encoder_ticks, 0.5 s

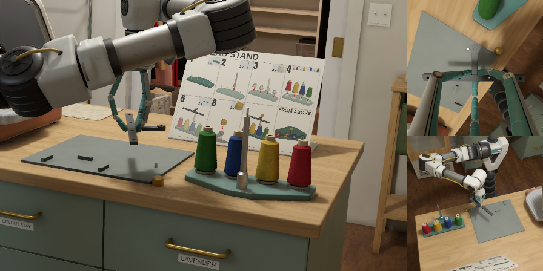R joints 138 62 -123 114 -70 88 48, 430 -252 1020, 1 1 -100, -100 3 -1, 18, tips 0 -14 199, 11 5 199, -17 9 200. Torso joints 296. Base. Camera -1027 -906 1414, 92 30 -25, 32 -94 6
3617,2757,652,3347,1247,3050,2591,18,0,-14,199,11,5,199,-17,9,200,296,0,0,2048

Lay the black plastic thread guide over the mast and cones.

3653,2824,658,3285,1230,3135,2782,3,0,-5,196,-4,-1,193,-1,0,194,295,0,0,2048
